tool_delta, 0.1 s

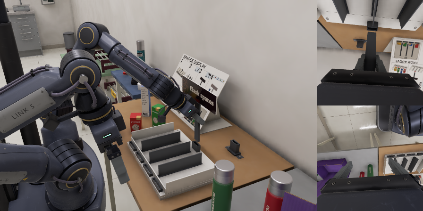R -107 374 504, 19 98 8, -40 0 92, 110. L 142 510 940, 63 73 27, -40 0 92, 29. Base. Camera 667, -1 43 90, 100 3 0

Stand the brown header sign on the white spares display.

R500500500500500500500 L506500504500500500471
